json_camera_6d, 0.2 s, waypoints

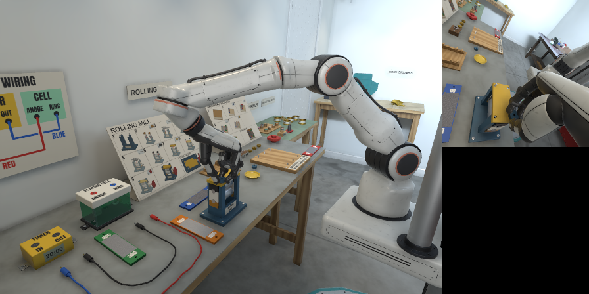R -3 93 832, 3 93 37, 90 -19 40, 8, tips 14 52 175, 35 77 177, 4 85 178, -14 61 79, -31 59 72. Base. Camera 527, 0 -94 -33
{"arm": {"position": [-0.003, 0.093, 0.832], "rotation": [-0.439, -0.318, 0.840, 0.898, -0.189, 0.398], "gripper": 0.008, "thumb": [0.014, 0.052, 0.175], "index": [0.035, 0.077, 0.177], "middle": [0.004, 0.085, 0.178], "ring": [-0.014, 0.061, 0.079], "little": [-0.031, 0.059, 0.072]}, "base": [0.000, 0.000, 0.000]}

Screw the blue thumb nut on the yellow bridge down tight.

{"arm": {"position": [-0.001, 0.093, 0.832], "rotation": [-0.301, -0.330, 0.895, 0.953, -0.144, 0.267], "gripper": 0.000, "thumb": [0.034, 0.094, 0.155], "index": [0.030, 0.060, 0.169], "middle": [0.008, 0.060, 0.164], "ring": [-0.014, 0.061, 0.079], "little": [-0.030, 0.059, 0.072]}, "base": [0.000, 0.000, 0.000]}
